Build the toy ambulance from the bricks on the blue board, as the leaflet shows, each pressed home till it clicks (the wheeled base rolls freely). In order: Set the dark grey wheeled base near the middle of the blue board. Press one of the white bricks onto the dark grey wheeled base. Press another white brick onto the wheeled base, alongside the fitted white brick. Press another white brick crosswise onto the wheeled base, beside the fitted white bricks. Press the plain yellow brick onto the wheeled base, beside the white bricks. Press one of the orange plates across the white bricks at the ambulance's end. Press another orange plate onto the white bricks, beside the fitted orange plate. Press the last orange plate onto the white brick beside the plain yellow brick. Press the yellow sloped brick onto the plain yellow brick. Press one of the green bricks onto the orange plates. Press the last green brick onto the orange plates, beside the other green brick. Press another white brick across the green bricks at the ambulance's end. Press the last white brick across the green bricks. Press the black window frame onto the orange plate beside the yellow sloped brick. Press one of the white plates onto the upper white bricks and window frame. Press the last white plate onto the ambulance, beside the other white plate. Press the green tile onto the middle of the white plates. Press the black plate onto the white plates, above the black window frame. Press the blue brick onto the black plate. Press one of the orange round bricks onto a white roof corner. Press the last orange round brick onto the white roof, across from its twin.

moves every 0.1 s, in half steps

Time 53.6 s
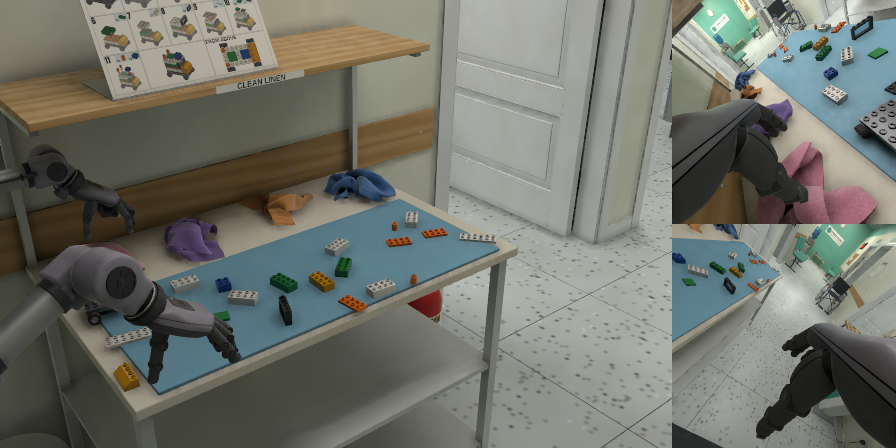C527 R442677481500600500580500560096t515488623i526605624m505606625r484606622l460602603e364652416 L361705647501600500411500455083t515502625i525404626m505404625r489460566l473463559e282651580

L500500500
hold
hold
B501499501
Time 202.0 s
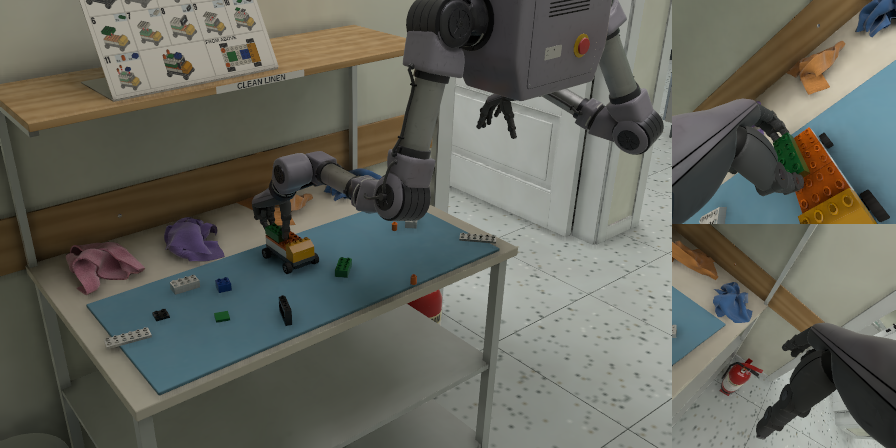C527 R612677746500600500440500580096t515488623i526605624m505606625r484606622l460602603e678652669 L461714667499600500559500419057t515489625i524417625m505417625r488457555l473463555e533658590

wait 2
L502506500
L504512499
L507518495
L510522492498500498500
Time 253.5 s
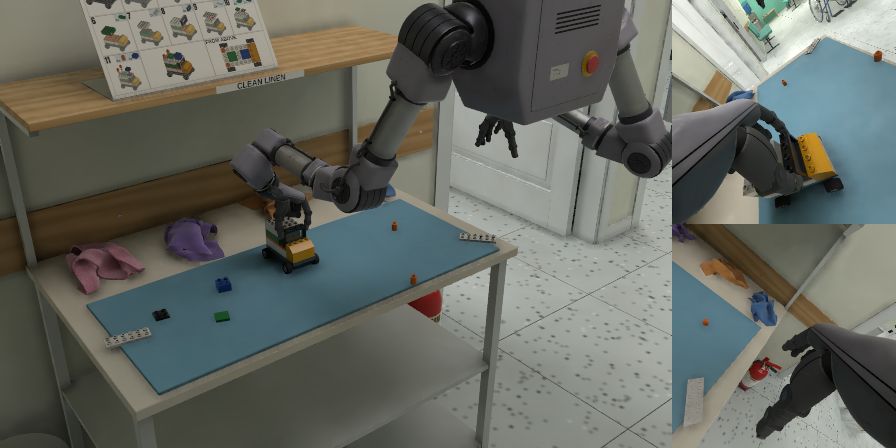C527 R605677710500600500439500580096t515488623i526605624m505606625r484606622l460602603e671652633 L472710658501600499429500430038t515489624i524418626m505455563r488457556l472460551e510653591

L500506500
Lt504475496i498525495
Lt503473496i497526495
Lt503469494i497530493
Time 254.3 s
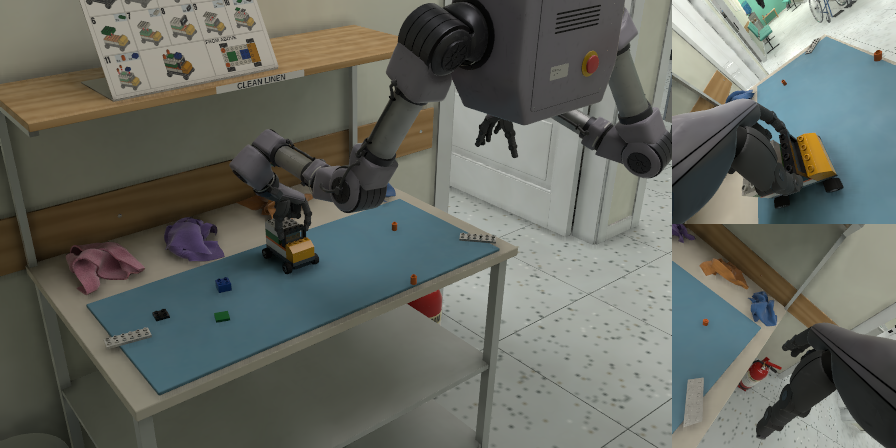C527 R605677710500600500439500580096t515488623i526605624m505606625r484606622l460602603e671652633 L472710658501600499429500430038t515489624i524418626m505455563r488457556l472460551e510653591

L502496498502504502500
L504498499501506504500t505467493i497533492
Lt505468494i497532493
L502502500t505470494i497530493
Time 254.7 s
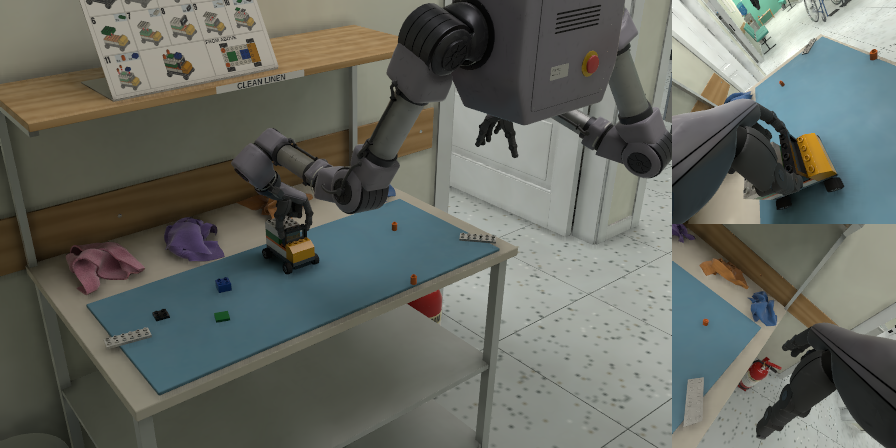C527 R605677710500600500439500580096t515488623i526605624m505606625r484606622l460602603e671652633 L472710658499600499427499432038t514489624i524418626m505455563r488457556l472460551e511653591

L500504500t505471495i497529494
L500504500t505472495i498528494
L500502500t504473495i497527494
hold
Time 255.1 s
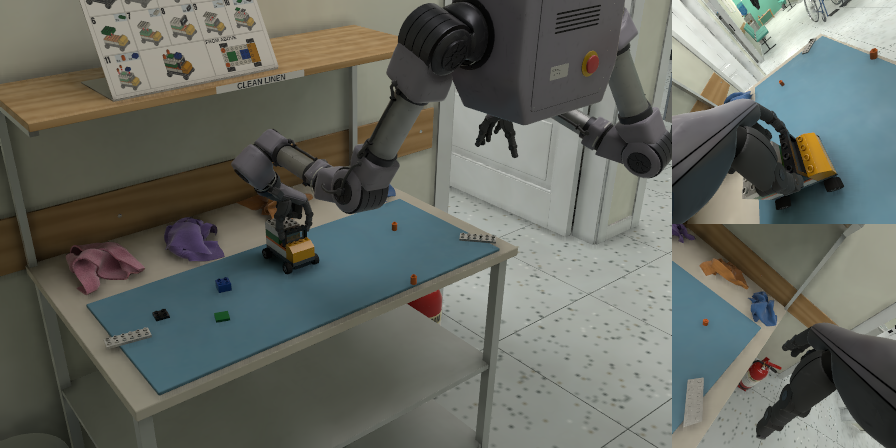C527 R605677710500600500439500580096t515488623i526605624m505606625r484606622l460602603e671652633 L472710658499600499427499432038t515489624i524418626m505455563r488457556l472460551e511653591

hold
Lt504470495i497529494
hold
L500498500
L498496498500500498500
Lt504469494i497531493
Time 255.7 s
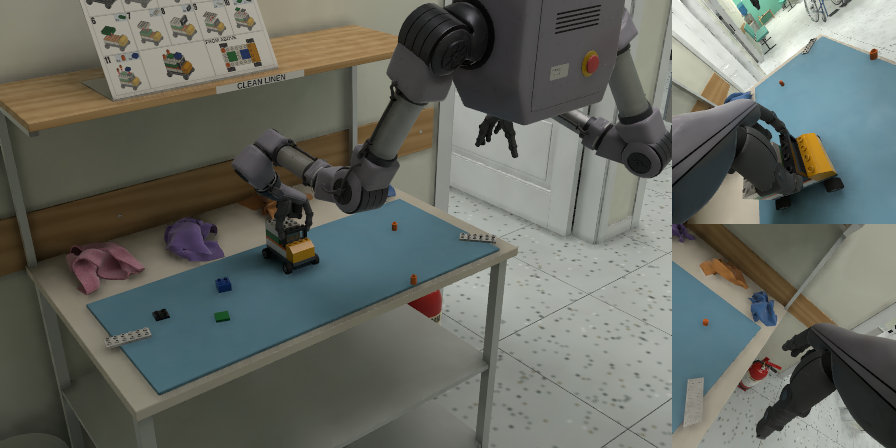C527 R605677710500600500439500580096t515488623i526605624m505606625r484606622l460602603e671652633 L472710658500600499427499432038t515489624i524418626m505455563r488457556l472460551e511653591

L498500500t504468494
L500504502
L502504500
hold
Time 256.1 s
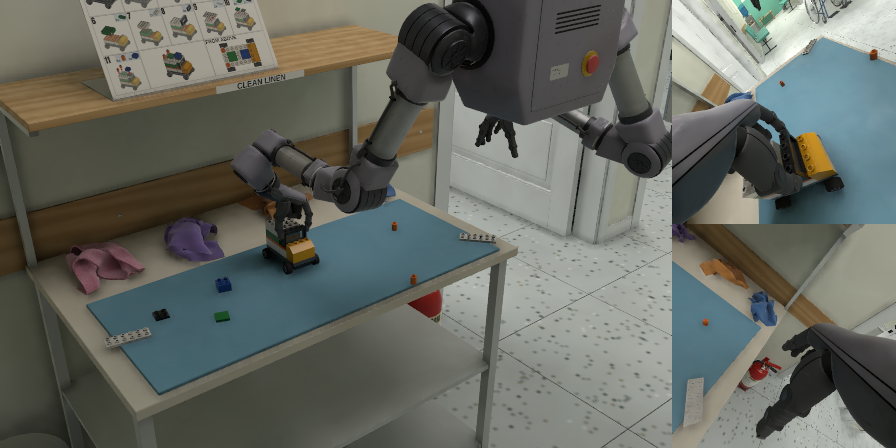C527 R605677710500600500439500580096t515488623i526605624m505606625r484606622l460602603e671652633 L472710658500600500427500432038t514489624i524418626m505455563r488457556l472460551e511653591

hold
L500502500
hold
hold
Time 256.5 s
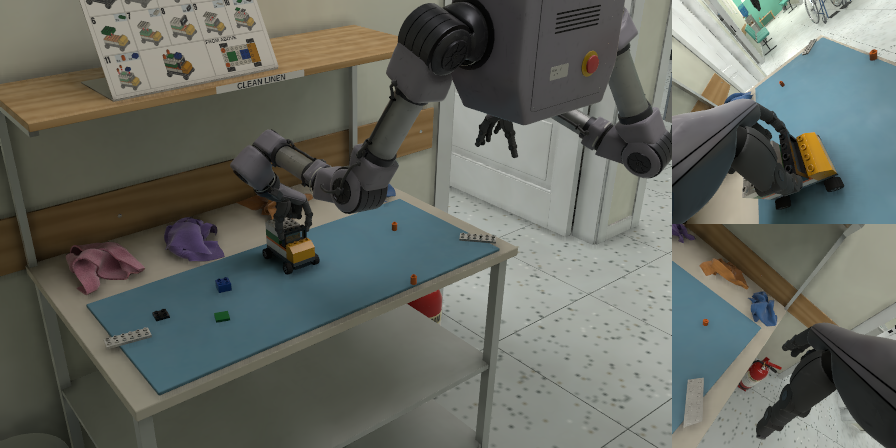C527 R605677710500600500439500580096t515488623i526605624m505606625r484606622l460602603e671652633 L472710658500600500427500432038t514489624i524418626m505455563r488457556l472460551e511653591

L500498500
L500496500
L502498498500498500500t506469494
L503500496500496500500
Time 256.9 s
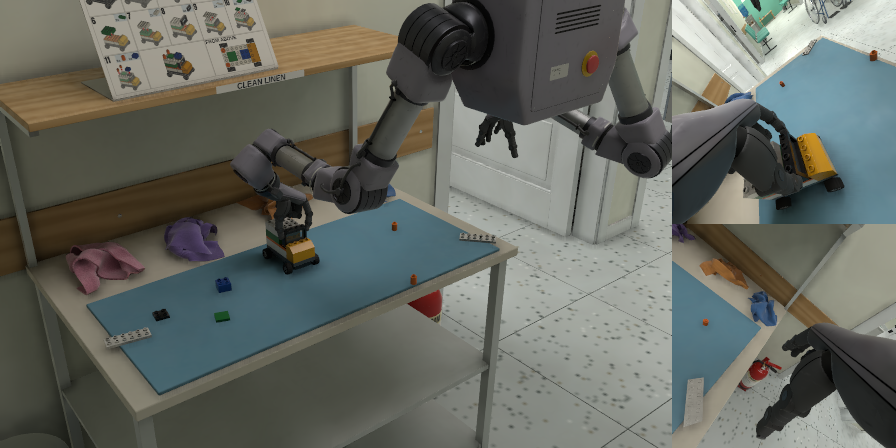C527 R605677710500600500439500580096t515488623i526605624m505606625r484606622l460602603e671652633 L472710658500600500427500432038t514489624i524418626m505455563r488457556l472460551e511653591

hold
hold
L500502500
L500504500t504467493
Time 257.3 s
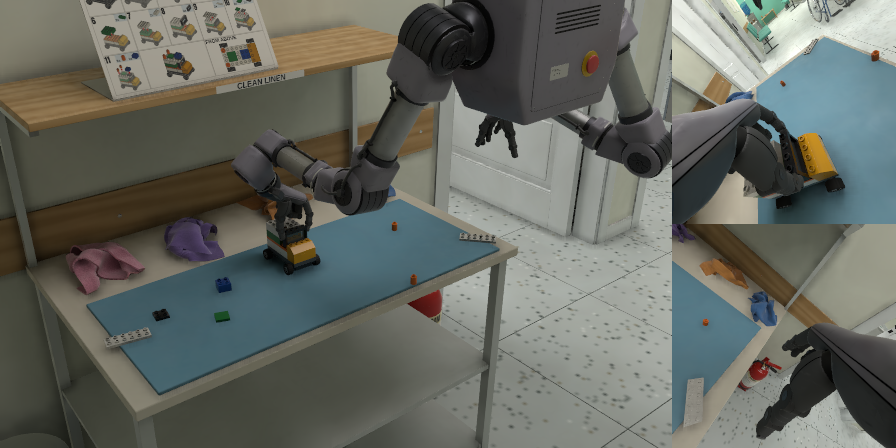C527 R605677710500600500439500580096t515488623i526605624m505606625r484606622l460602603e671652633 L473710657500600500428500430038t515489624i524418626m505455563r488457556l472460551e511654590

L500504500
hold
hold
Lt505469494
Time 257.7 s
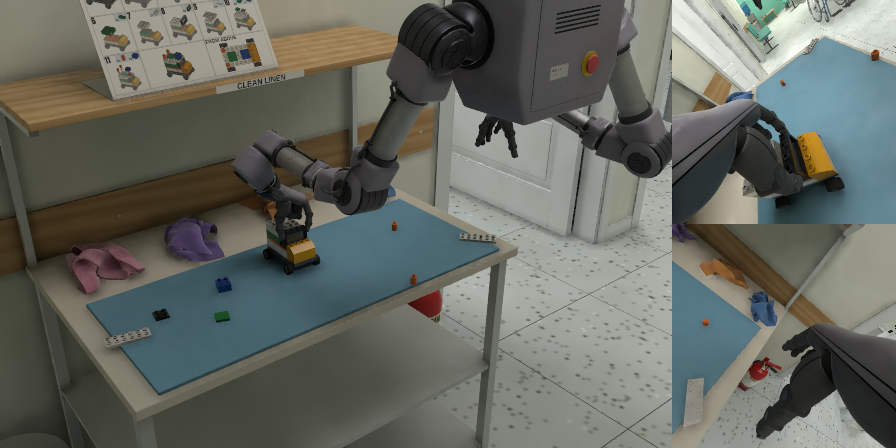C527 R605677710500600500439500580096t515488623i526605624m505606625r484606622l460602603e671652633 L472710657500600500428500431038t515489624i524418626m505455563r488457556l472460551e511654590

hold
L502500500
L502496500t505470494i497530493
L502496498
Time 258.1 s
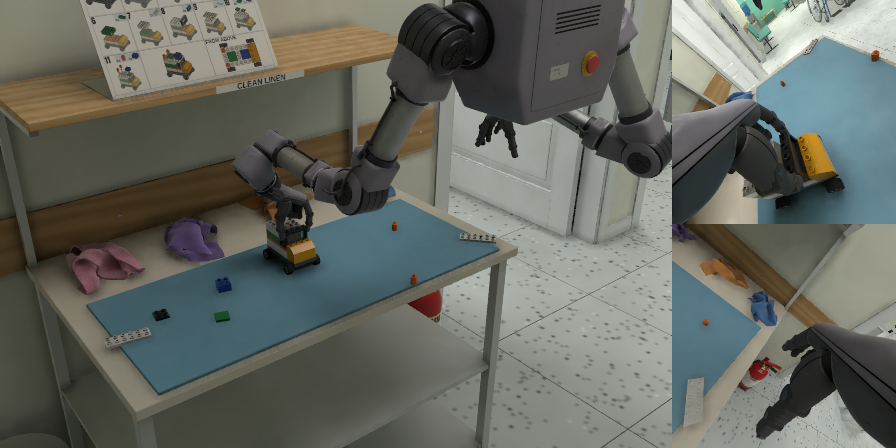C527 R605677710500600500439500580096t515488623i526605624m505606625r484606622l460602603e671652633 L473710657500600500428500431038t515489624i524418626m505455563r488457556l472460551e511654590

L503498496498500502500
hold
L502502498
L500504500
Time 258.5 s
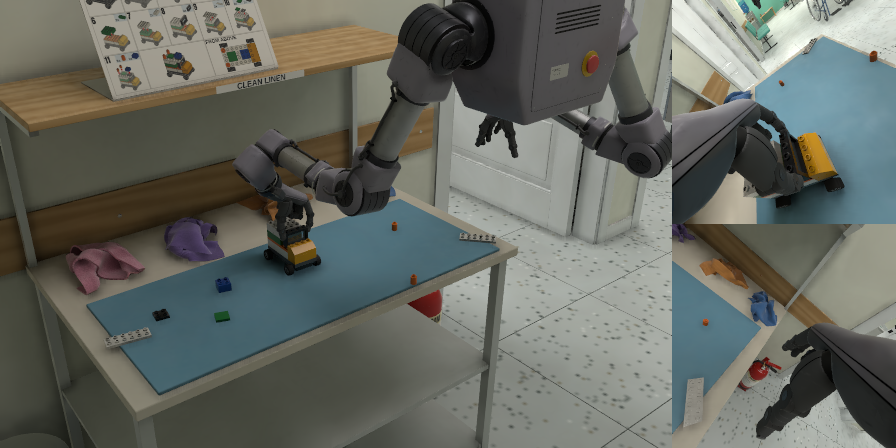C527 R605677710500600500439500580096t515488623i526605624m505606625r484606622l460602603e671652633 L473710657500600499428499431038t515489624i524418626m505455563r488457556l472460551e512654590

hold
hold
L500504500
hold
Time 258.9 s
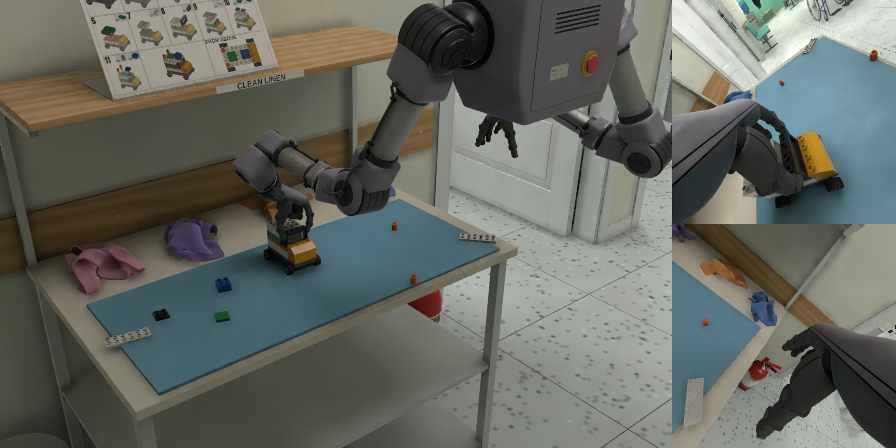C527 R605677710500600500439500580096t515488623i526605624m505606625r484606622l460602603e671652633 L473710657500600499428499431038t515490624i524418625m505455563r488457556l472460551e512654590

Lt504470495i498529494
hold
L502502498
L502500498
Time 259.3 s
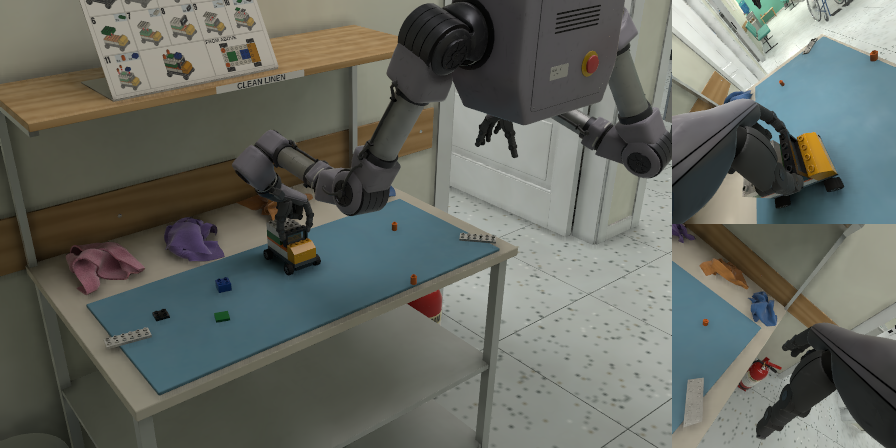C527 R605677710500600500439500580096t515488623i526605624m505606625r484606622l460602603e671652633 L473710657500600499428499431038t515490624i524418626m505455563r488457556l472460551e512654590

L502496498
L502496498502500502500t504469494i497530493
L503498496504502503500
hold
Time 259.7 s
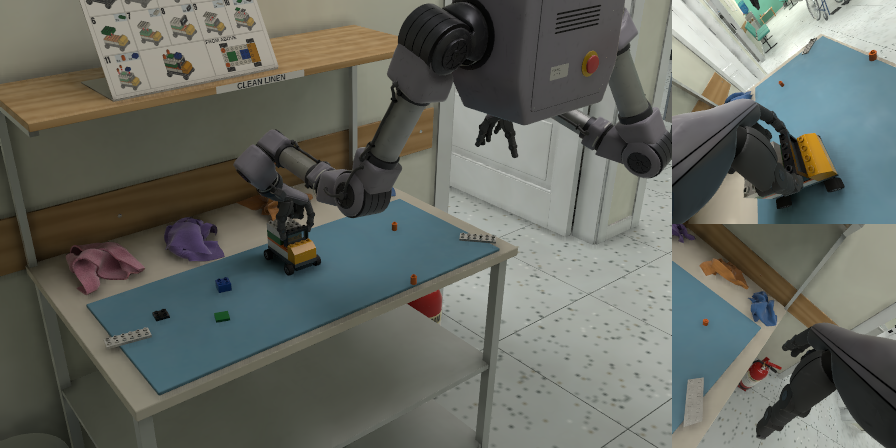C527 R605677710500600500439500580096t515488623i526605624m505606625r484606622l460602603e671652633 L473710656499600500428499431038t515490624i524418625m505455563r488457556l472460551e513655589

L500504498
hold
L500504500
hold
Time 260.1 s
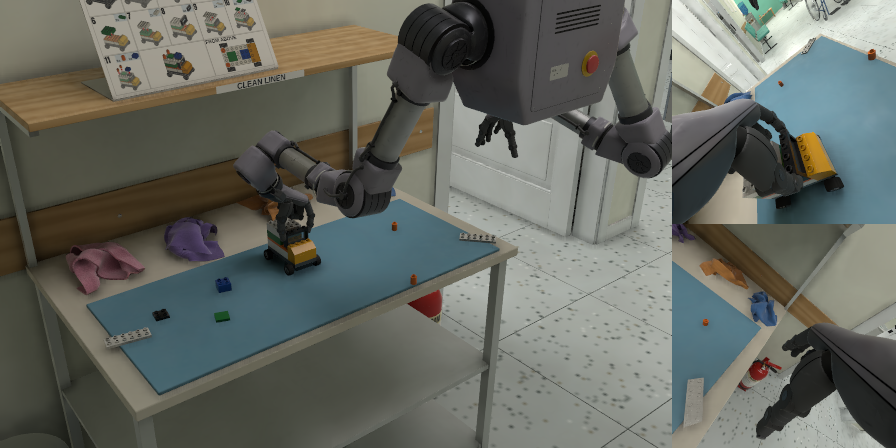C527 R605677710500600500439500580096t515488623i526605624m505606625r484606622l460602603e671652633 L473710656499600500427499431038t515490624i524418625m505455563r488457556l472460551e513655588

hold
hold
L500500500
L500496500
L500496500498500500500
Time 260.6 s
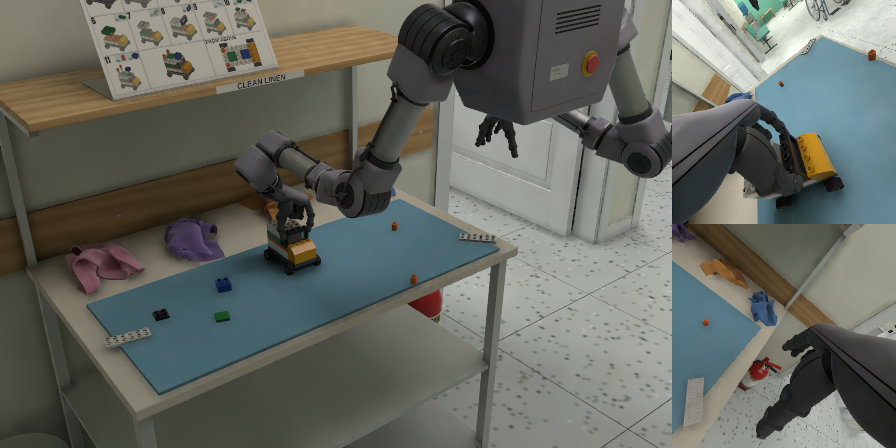C527 R605677710500600500439500580096t515488623i526605624m505606625r484606622l460602603e671652633 L473710656499600500427499431038t515489624i524418625m505455563r488457556l472460551e512655588

L500498498
L502502500
hold
L500504500
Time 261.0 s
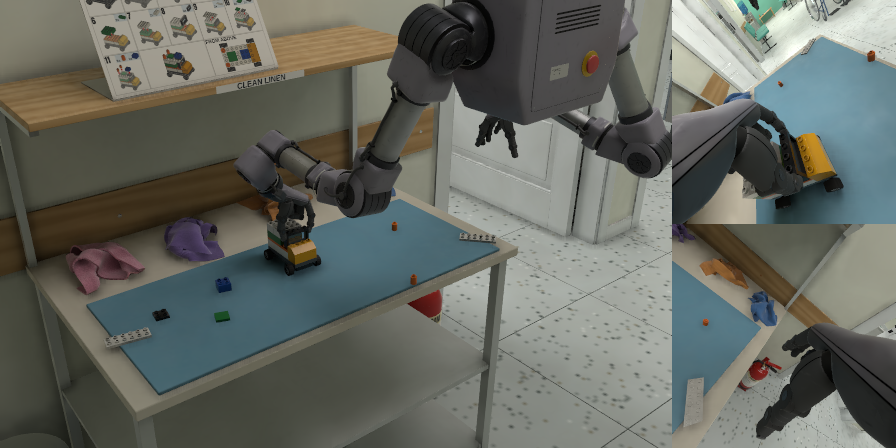C527 R605677710500600500439500580096t515488623i526605624m505606625r484606622l460602603e671652633 L474710656499600499427499431038t515489624i524418625m505455563r488457556l472460551e513655589

L500504500
hold
hold
hold
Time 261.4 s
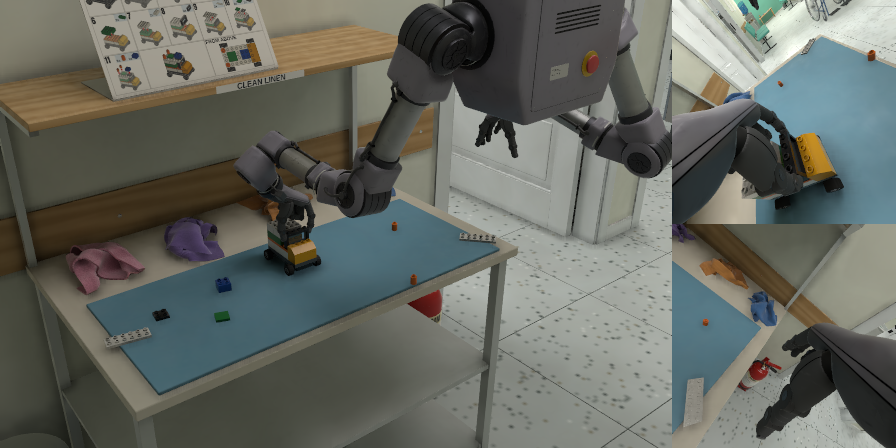C527 R605677710500600500439500580096t515488623i526605624m505606625r484606622l460602603e671652633 L474711656499600500427499431038t515489624i524418625m505455563r488457556l472460551e513655589

hold
L498502498
L498504498498500500500
L500508498
L501510496498500500500
L503514494
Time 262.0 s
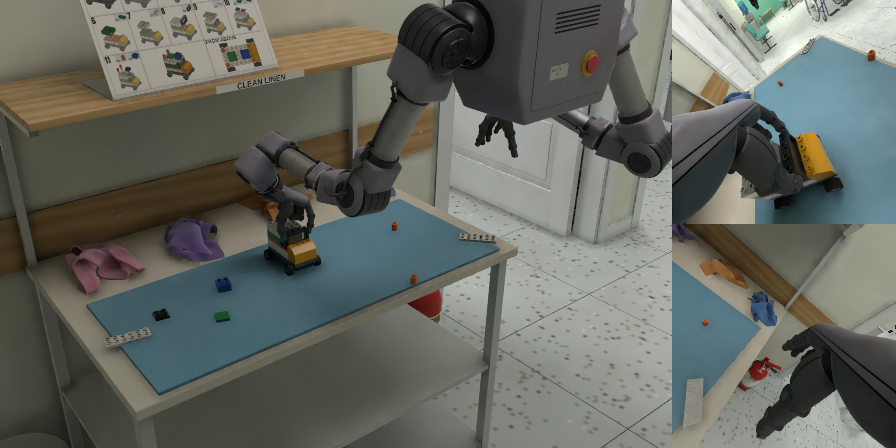C527 R605677710500600500439500580096t515488623i526605624m505606625r484606622l460602603e671652633 L473711656500600499428499431038t515489624i524418625m505455563r488457556l472460551e512654589

L503516492
L503518492498500500500
L503516494
hold
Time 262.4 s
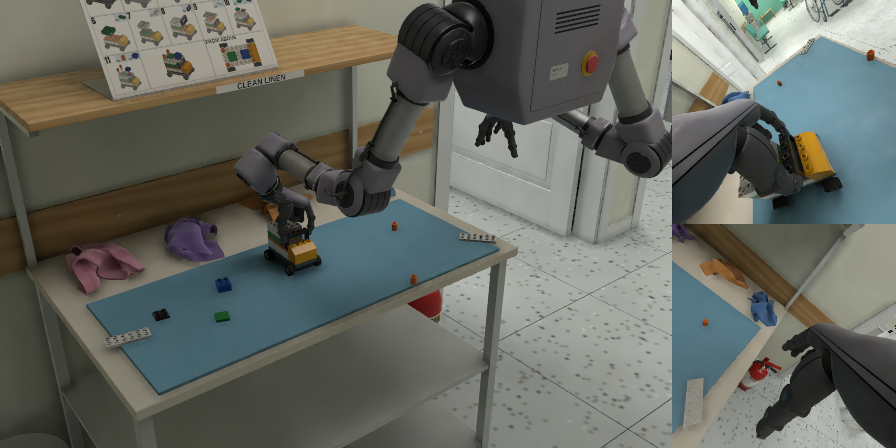C527 R605677710500600500439500580096t515488623i526605624m505606625r484606622l460602603e671652633 L474712656500600499428499431038t515489624i524418625m505455563r488457556l472460551e513654589

L503514494t504470495i497529494
L503510496
L500504498
hold
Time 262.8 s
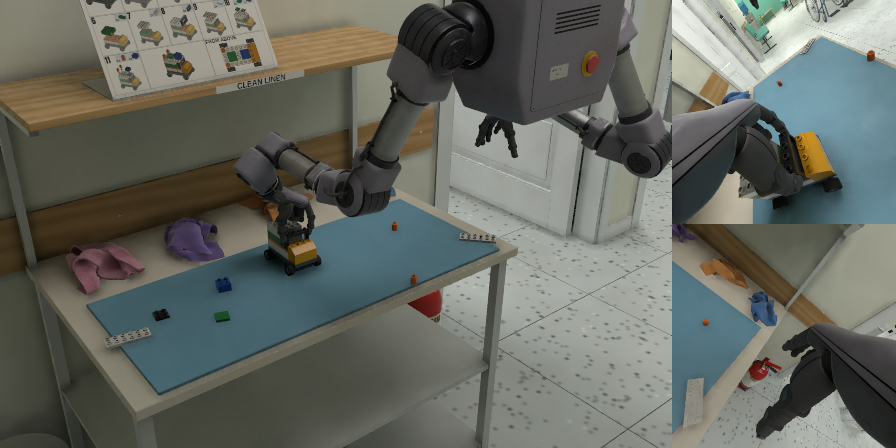C527 R605677710500600500439500580096t515488623i526605624m505606625r484606622l460602603e671652633 L474712656500600499428499431038t515489624i524418625m505455563r488457556l472460551e512654589

hold
Lt505469494i498530493
hold
L500504498t504476496i498524496
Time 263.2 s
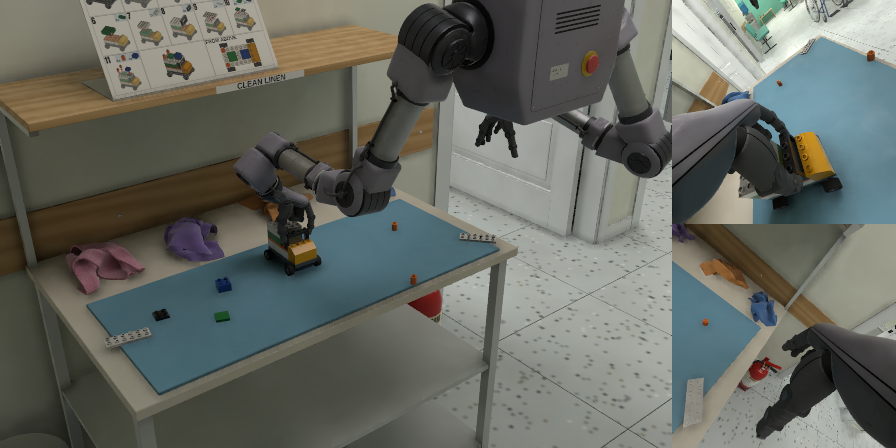C527 R605677710500600500439500580096t515488623i526605624m505606625r484606622l460602603e671652633 L474712656500600499428499431038t515489624i524418625m505455563r488457556l472460551e512654589

L500502500t501492500i499508500
L498500500t500501500i500499500
L498500500502500502500
hold
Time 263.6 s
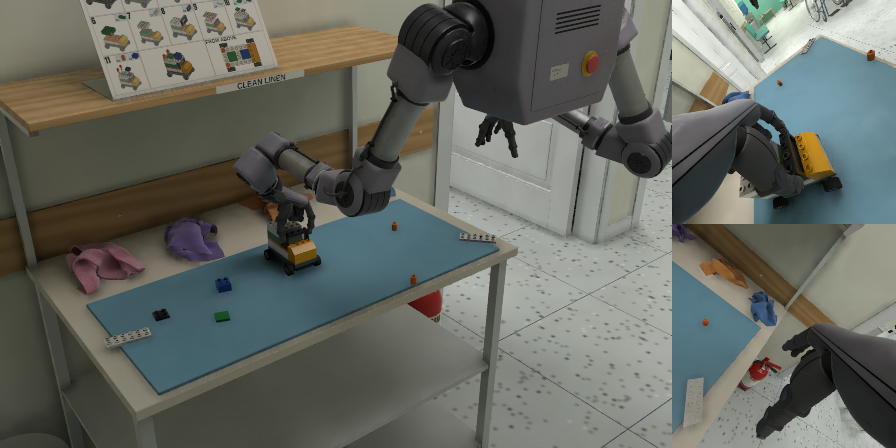C527 R605677710500600500439500580096t515488623i526605624m505606625r484606622l460602603e671652633 L473712656499600499428499431041t515491624i524415625m505455563r488457556l472460551e512654589

L500500500500500500500t500501500i500501500
L500498502t500503500i500498500
L500484502t500507500i500494500m500501503r500501503l500501502
L500470500i501493500m500501506r500502506l500501504
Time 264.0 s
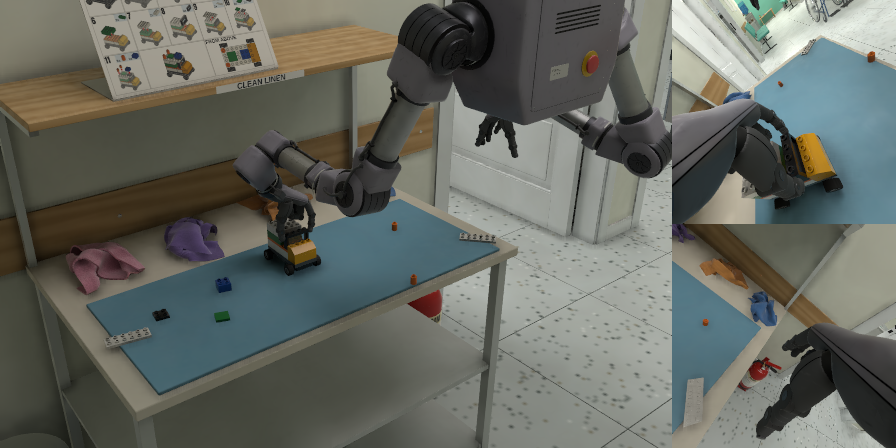C527 R605677710500600500439500580096t515488623i526605624m505606625r484606622l460602603e671652633 L473710656500600499428499431045t514494624i524413625m505455563r488457556l472460551e512654589

L500460500t500504500i500496500r500503507l500501504
L500460500t500501500i500500501m500500506r500502506l500501505
L500474500i500501500m500500506r500501504l500501504
L500490498i500501500r500500503l500501504
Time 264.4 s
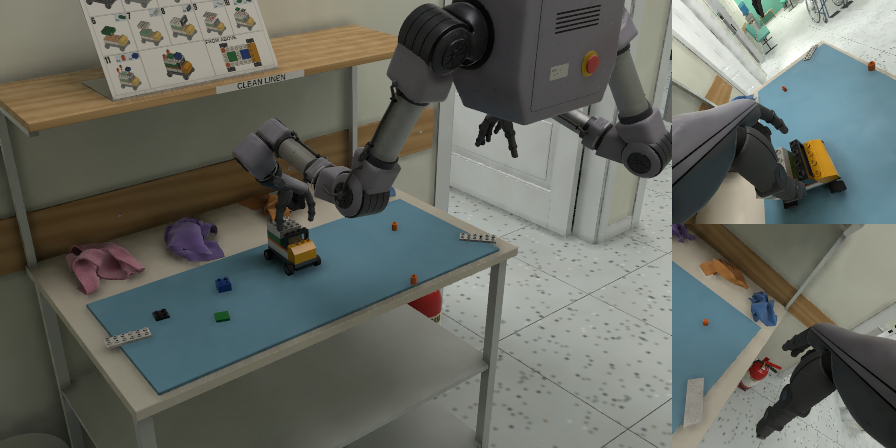C527 R605677710500600500439500580096t515488623i526605624m505606625r484606622l460602603e671652633 L473703656500600499428499431050t514498624i524410626m505456572r489460565l473462557e512654588

Lm500500503
L500500500
hold
Lt500501500i500498500
Lt501506500i501493500
Lt500511500i501488500
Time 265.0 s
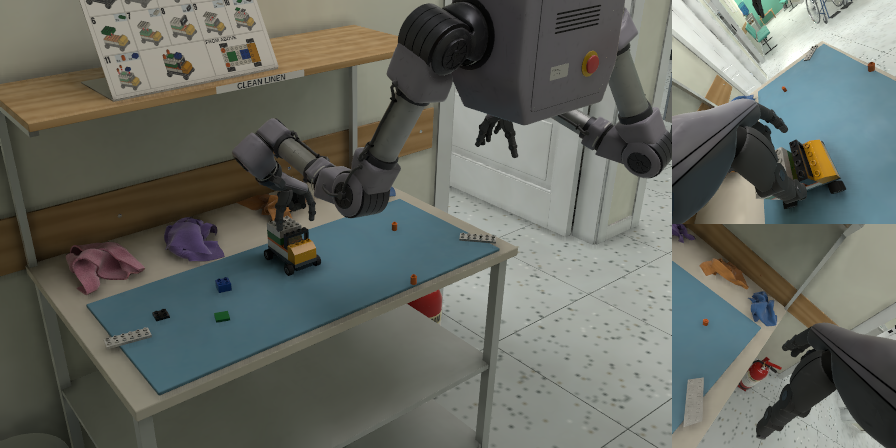C527 R605677710500600500439500580096t515488623i526605624m505606625r484606622l460602603e671652633 L474703656500600499428499431056t515501625i525405626m505456574r489460566l473462559e512654588

Lt500512499i501488499
Lt500508499
hold
hold
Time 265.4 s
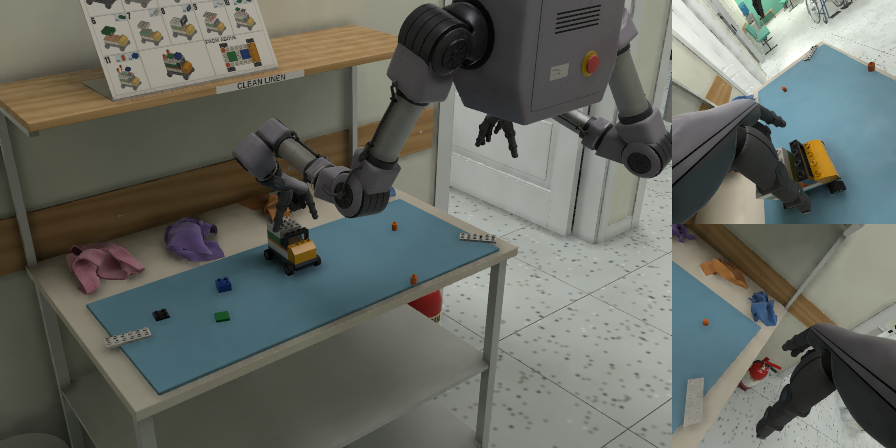C527 R605677710500600500439500580096t515488623i526605624m505606625r484606622l460602603e671652633 L474703656500600499428499431071t515511623i526396625m505456574r489460566l473462559e512654588

Lt500501500
L500498498t500494501i500502500
L507492493500494500500t500491501i499505501
L517486487500488500500t500488501i499508501
L533488475502480500500t500489500i499509500
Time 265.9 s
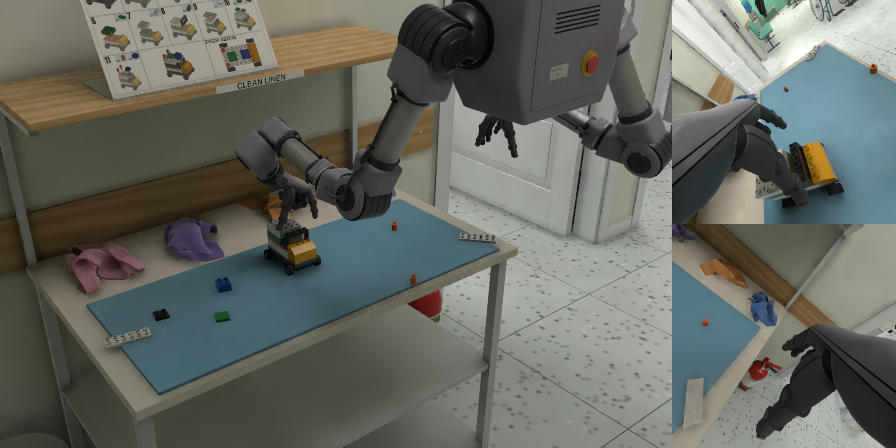C527 R605677710500600500439500580096t515488623i526605624m505606625r484606622l460602603e671652633 L475701655500600499430499428061t515504624i525401626m505456574r489460566l473462559e513655585

L543492465502472498500i499510499
L552498456502466498500t500497499i499510495
L555502455502464498500t500499496i499510490
L559508456502462498500t500495492i499510487
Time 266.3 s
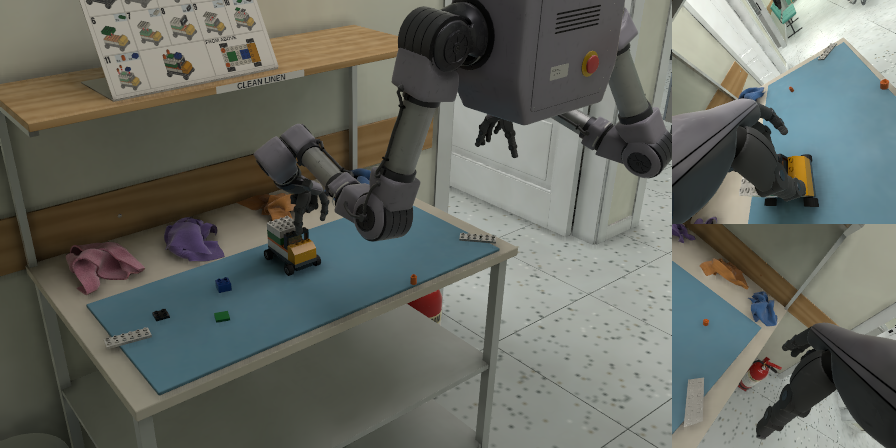C527 R605677710500600500439501580096t515488623i526605624m505606625r484606622l460602603e672652633 L485700647500600500448500415045t515496624i524416621m505456574r489460566l473462559e524660570

L559514456502462498500t500492488i499509489
L559520456502464498500t501490487i500504494
L557528455502464500500t500492493i500499500
L557542455502464500500t500494500i499506498m500500499r500500499l500500499
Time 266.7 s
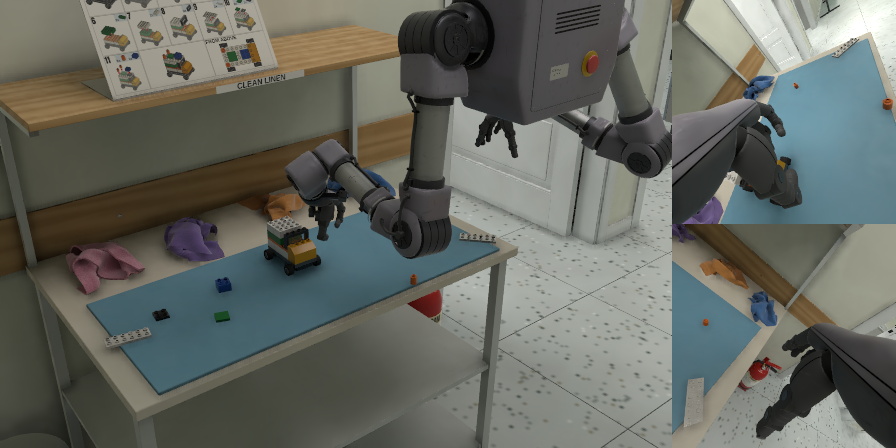C527 R605677710500600500439501580096t515488623i526605624m505606625r484606622l460602603e672652633 L496704638500600502472502404030t516485611i524423610m505456574r489460566l473462559e541660556

L554554457502464500500t500501499i500501499m500500501r500500501l500500501
L543562465502472500500t500499498i500502499m500500501r500500501
L529562477500480500500t501493495i500505498m500500499r500500499l500500499
L514552488500490500500t500501498i500499500m500500499r500500499l500501500
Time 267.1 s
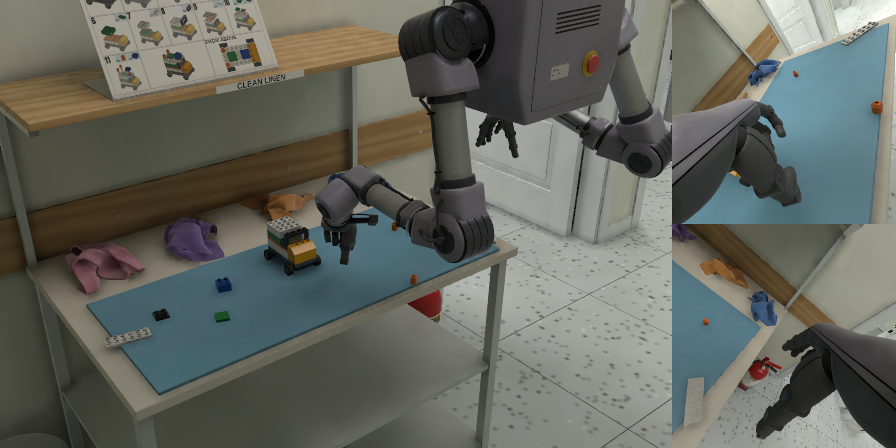C527 R605677710500600500439501580096t515488623i526605624m505606625r484606622l460602603e671652633 L505716631500600503493503400025t516482609i523427609m505456574r489460566l473462560e557658550

L507538495t500500499i500499500
L502520498m500500501r500500501l500500501
hold
hold
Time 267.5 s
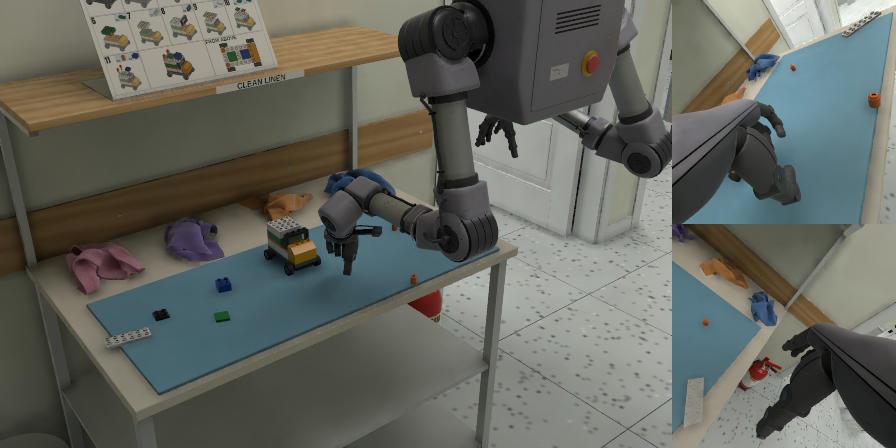C527 R605677710500600500439500580096t515488623i526605624m505606625r484606622l460602603e671652633 L506721630500600503494503400026t516482608i523426609m505456574r489460566l473462560e558658550

hold
B500499500
B500495500
B500486500
B500475500
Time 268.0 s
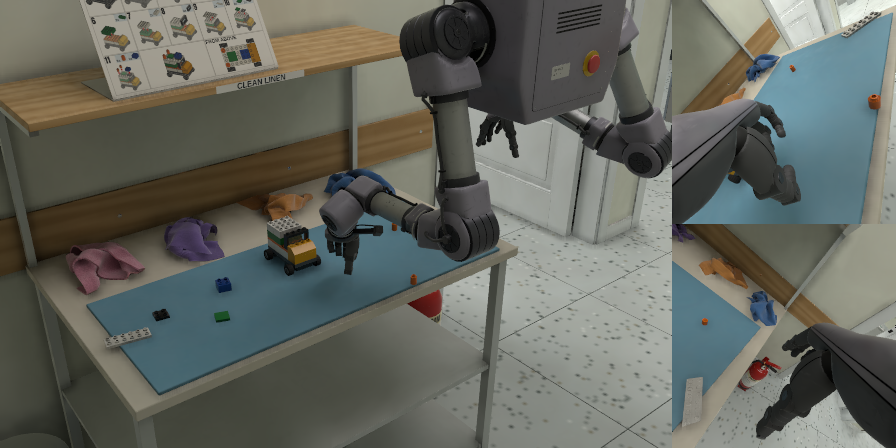C527 R606678711500600500439500580096t515488623i526605624m505606625r484606622l460602603e673652634 L507721631500600503494503400026t516482608i523426609m505456574r489460566l473462560e560658551

B499464500
B499455499
B499448499
B499440499
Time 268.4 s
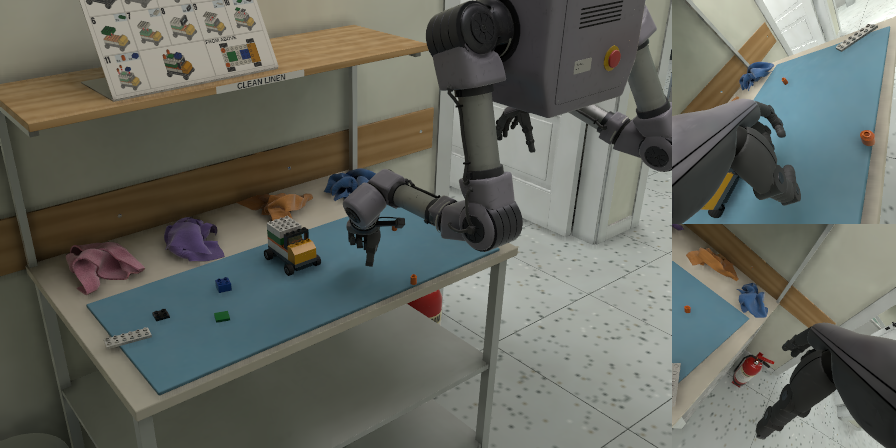C527 R621678721500600500440500580096t515488623i526605624m505606625r484606622l460602603e687652644 L522721642500600503494503400026t516482608i523426609m505456574r489460566l473462560e574658561

B499435500
B499431500
B499429500
B499428499
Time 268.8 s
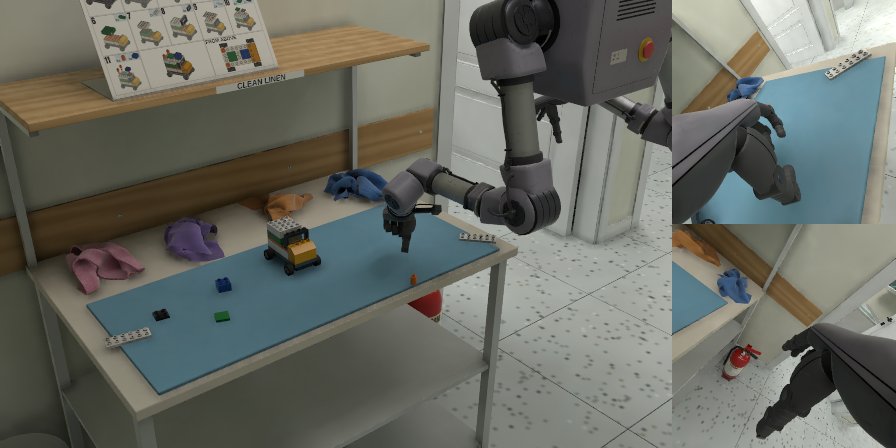C527 R643677738500600500440500580096t515488623i526605624m505606625r484606622l460602603e710652661 L544721658500600503494503400026t516482608i523426609m505456574r489460566l473462560e596658578

B499428499
B499431499
B499435500
B499441500
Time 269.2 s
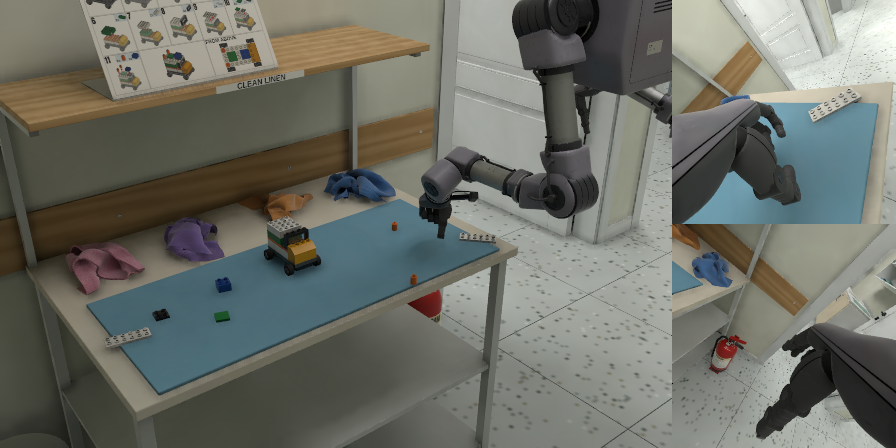C527 R664677754501600500440500580096t515488623i526605624m505606625r484606622l460602603e733652678 L565721674500600503494503400026t516482608i523426609m505456574r489460566l473462560e619658595

B499447499
B500456499
B500464500
B500474500
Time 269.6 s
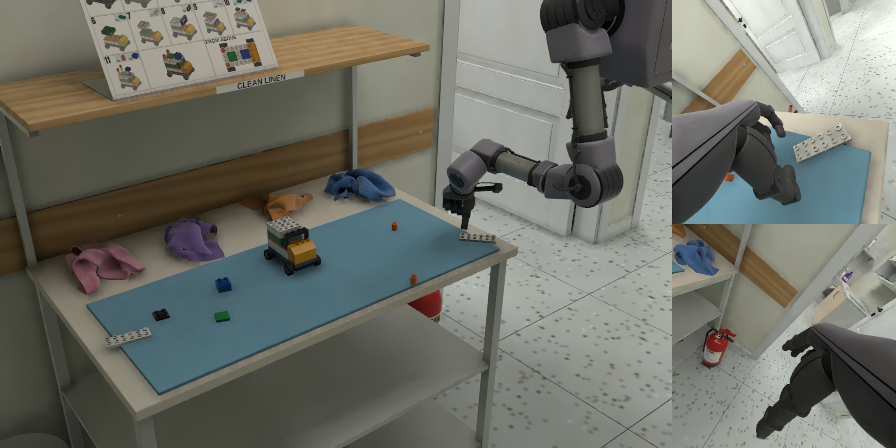C527 R682677767500600500440500580096t515488623i526605624m505606625r484606622l460602603e748652689 L583721687500600503494503400026t516482608i523426609m505456574r489460566l473462560e635658606

B500485500
hold
hold
hold
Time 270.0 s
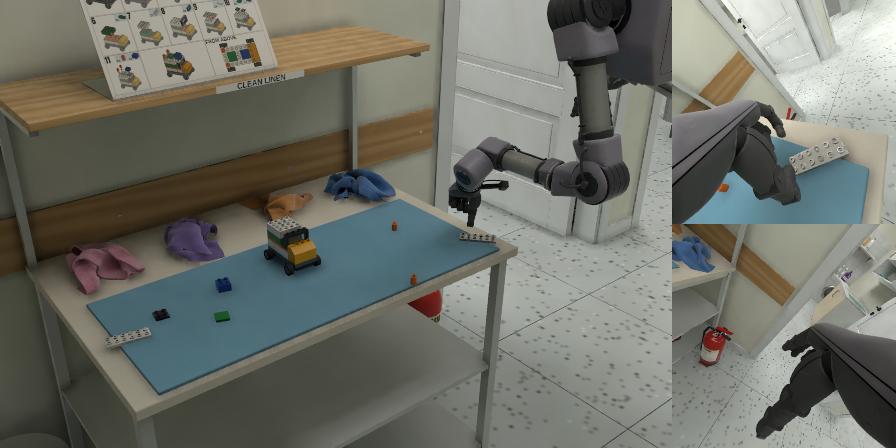C527 R685677769500600500440500580096t515488623i526605624m505606625r484606622l460602603e751652691 L586721689500600503494503400026t516482608i523426609m505456574r489460566l473462560e638658609

hold
hold
hold
hold
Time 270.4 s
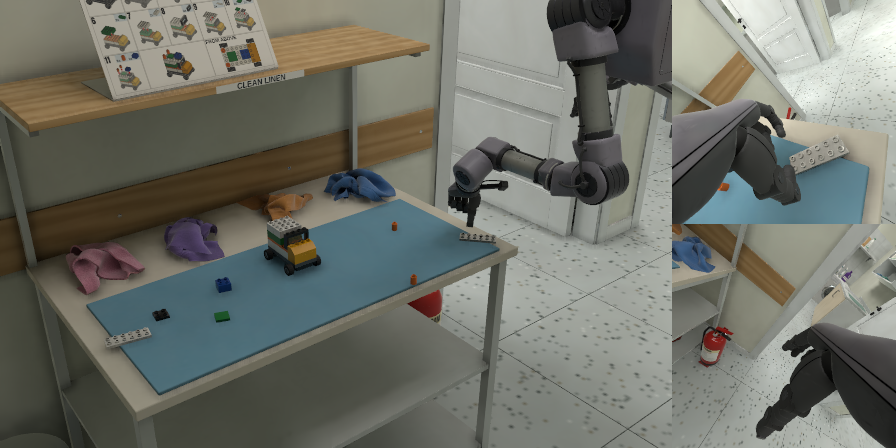C527 R685677769500600500440500580096t515488623i526605624m505606625r484606622l460602603e751652691 L586721689500600503494503400026t516482608i523426609m505456574r489460566l473462560e638658609

L514510499
L529522499
L533534500
L524540500
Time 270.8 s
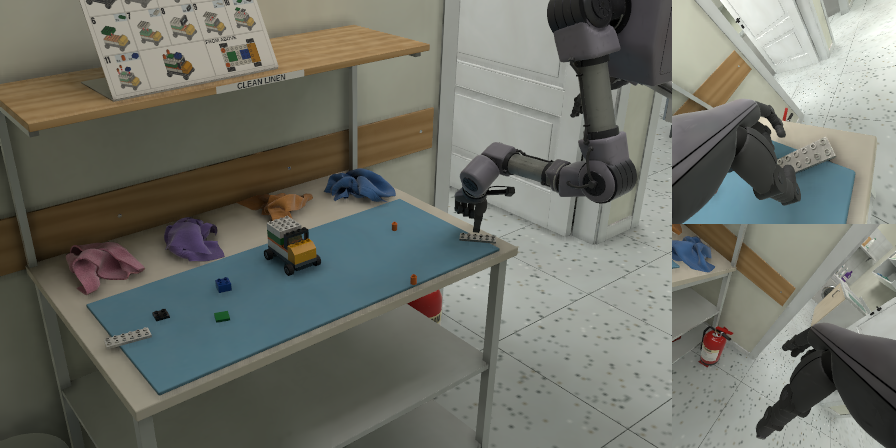C527 R685677769501600500440501580096t515488623i526605624m505606625r484606622l460602603e751652691 L590725689500600503494503400026t516482608i523426609m505456574r489460566l473462560e642657610

L512544500
L506544499
L502538500
L500528500
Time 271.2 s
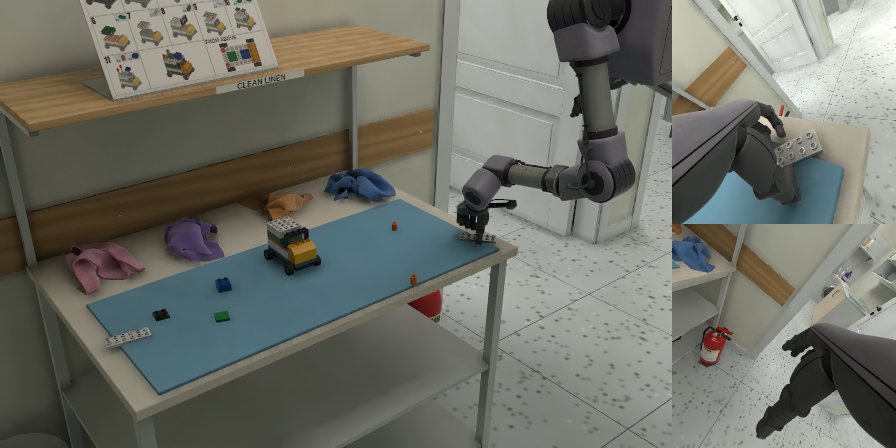C527 R685677769500600500440500580096t515488623i526605624m505606625r484606622l460602603e751652691 L592734689500600503494503400026t516482608i523426609m505456574r489460566l473462560e642658612

L498514500
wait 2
Lt500498501i500501501
L500498500t500494501i500505501
Lt499491501i499508500
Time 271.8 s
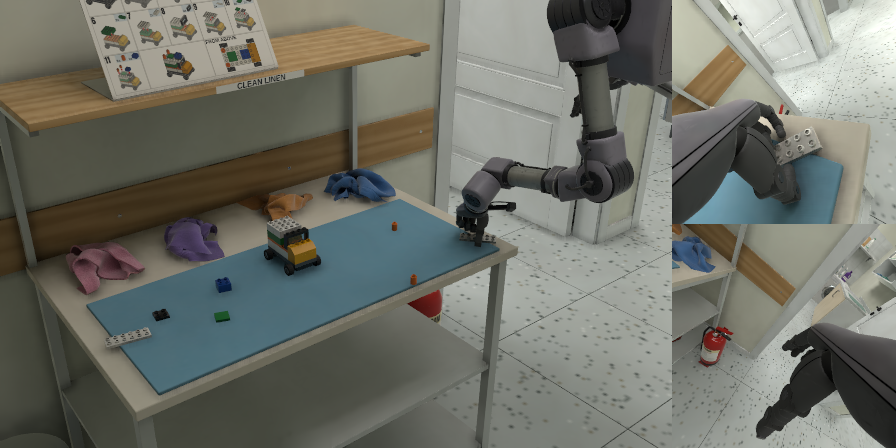C527 R685677769500600500440500580096t515488623i526605624m505606625r484606622l460602603e751652691 L592735689500600503494503400025t516481608i523426610m505456574r489460566l473462560e641658612

Lt499489500i499510499
Lt500492500i500505500
Lt501504499i500501499
Lt501502498i500503498m500500498r500500498l500500498
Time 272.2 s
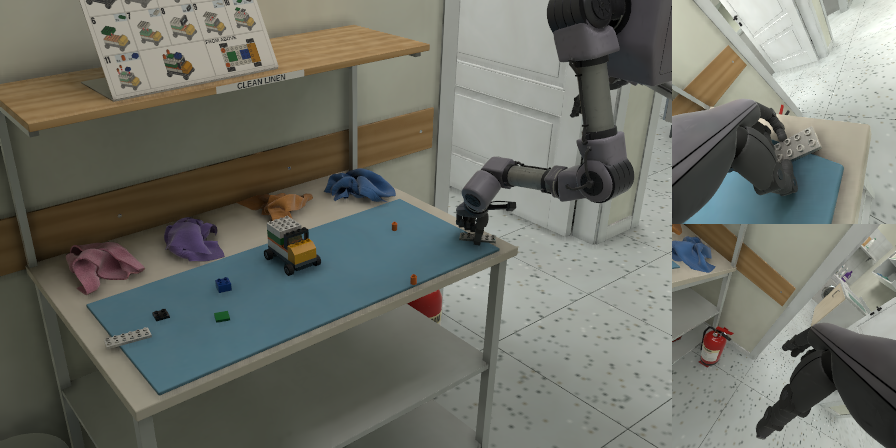C527 R685677769500600500440500580096t515488623i526605624m505606625r484606622l460602603e751652691 L592735689500600503494503400015t515474609i523432610m505456574r489460566l473462560e641658612

Lt501500498i500505497m500500497r500500497
Li500503499m500500497l500500497
Lt500496500i500503500m500500497r500500497
Li500504500m500500497r500500497l500500498
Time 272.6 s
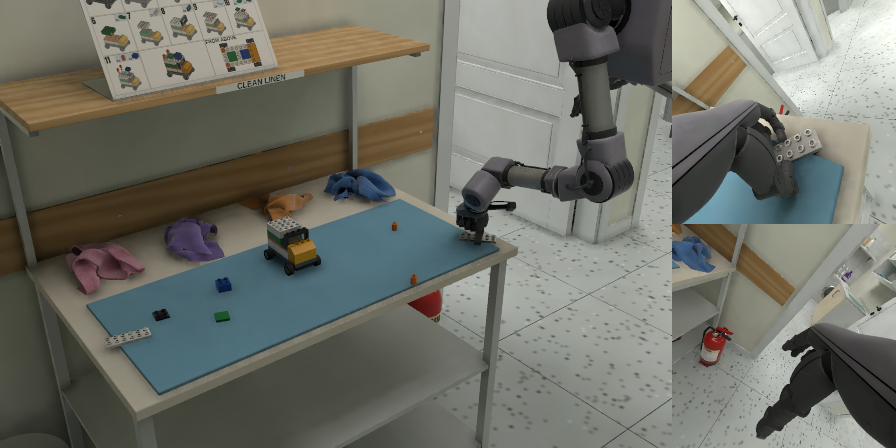C527 R685677769500600500440500580096t515488623i526605624m505606625r484606622l460602603e751652691 L592735689500600503494503400015t516476608i523434609m505456571r489460563l473462557e641658612

L500498500m500500497l500500498
L498488500t500496499m500500497r500500497l500500498
L494472501500504500500
L479454506500512498500t501495498i500505498m500500497r500499498l500499498
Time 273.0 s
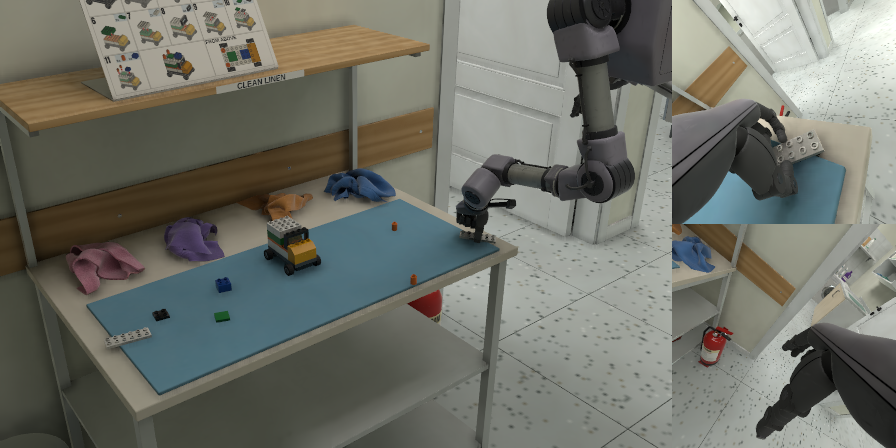C527 R685677769500600500440500580096t515488623i526605624m505606625r484606622l460602603e751652691 L592732689500600503493503400015t515475608i523435610m505456567r489460559l473462555e641658611

L462440509498522498500
L447436515497530495500t501494498i500506498m500500497r500499498l500499498
L438438515497534495500
L434444517497536493500
